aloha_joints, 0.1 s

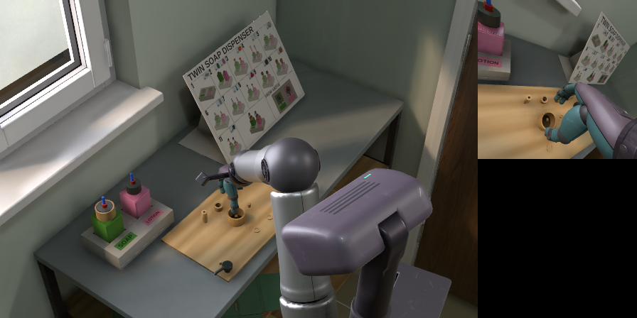R joints 47 28 0 104 1 12 -1, 437 -386 93, 0 1 -100, 68 -74 -1, 60, tips 15 9 124, 24 84 125, 6 85 126, -10 40 66, -21 39 59. Torso joints 609. Base. Camera -155 716 1354, 34 -66 -67, -89 -45 -1
[0.824, 0.486, -0.003, 1.810, 0.014, 0.204, -0.011, 0.63, 0.015, 0.009, 0.124, 0.024, 0.084, 0.125, 0.006, 0.085, 0.126, -0.010, 0.040, 0.066, -0.021, 0.039, 0.059, 0.609, 0.000, 0.000, 0.000]

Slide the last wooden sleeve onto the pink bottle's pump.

[0.867, 0.539, 0.013, 1.827, 0.017, 0.134, -0.035, 0.63, 0.015, 0.009, 0.124, 0.024, 0.084, 0.125, 0.006, 0.084, 0.126, -0.010, 0.040, 0.066, -0.021, 0.039, 0.059, 0.609, 0.000, 0.000, 0.000]
